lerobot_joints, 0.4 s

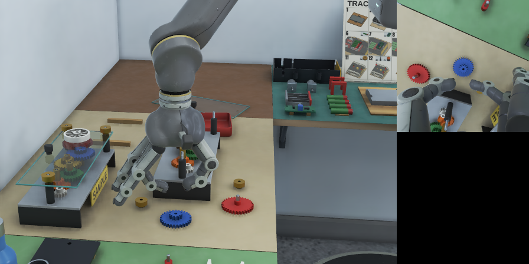R joints -44 71 -6 68 -4 48 3, 571 433 66, 1 0 -100, 94 34 1, 28, tips 0 -27 158, 30 113 167, 0 24 161, -30 111 168. Torso joints 899. Base. Camera 400 1452 603, 11 -92 -37, -99 -13 1
{"j1.pos": -44.0, "j2.pos": 71.2, "j3.pos": -6.3, "j4.pos": 67.9, "j5.pos": -3.6, "j6.pos": 47.6, "j7.pos": 3.1, "grip.pos": 18, "thumb_x.pos": 0.0, "thumb_y.pos": -26.9, "thumb_z.pos": 158.2, "index_x.pos": 30.3, "index_y.pos": 112.8, "index_z.pos": 166.7, "middle_x.pos": 0.0, "middle_y.pos": 24.2, "middle_z.pos": 160.7, "ring_x.pos": -30.3, "ring_y.pos": 111.0, "ring_z.pos": 167.5, "t1.pos": 899.3, "forward.pos": 0.0, "left.pos": 0.0, "turn_left.pos": 0.0}

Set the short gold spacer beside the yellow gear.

{"j1.pos": -39.8, "j2.pos": 61.6, "j3.pos": -8.1, "j4.pos": 82.3, "j5.pos": 0.6, "j6.pos": 42.9, "j7.pos": 2.3, "grip.pos": 19, "thumb_x.pos": 0.0, "thumb_y.pos": -27.3, "thumb_z.pos": 158.3, "index_x.pos": 30.3, "index_y.pos": 123.9, "index_z.pos": 157.6, "middle_x.pos": 0.0, "middle_y.pos": 24.9, "middle_z.pos": 160.5, "ring_x.pos": -30.3, "ring_y.pos": 123.9, "ring_z.pos": 157.3, "t1.pos": 900.3, "forward.pos": 0.2, "left.pos": 0.0, "turn_left.pos": 0.0}
